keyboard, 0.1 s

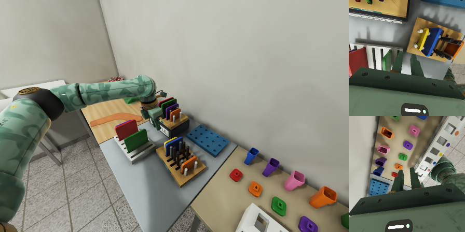R 411 247 128, 1 100 0, -16 0 -99, 18. L -86 364 437, 12 99 7, 61 -2 -80, 21. Base. Head 21 35. Camera 531, 0 57 82, 100 0 0

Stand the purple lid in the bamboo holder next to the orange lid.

L> a21 w10 q1
